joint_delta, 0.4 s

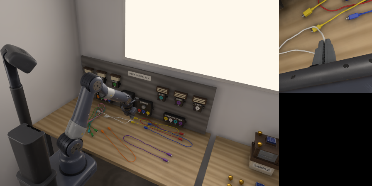R joints 13 34 90 5 33 -12, 576 -111 101, 39 -4 -92, -10 -100 0, 2. Torso joints 425. Base. Camera -561 -721 1037, 78 38 -49, 46 -89 4

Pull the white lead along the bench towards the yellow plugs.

R515565540526403457498
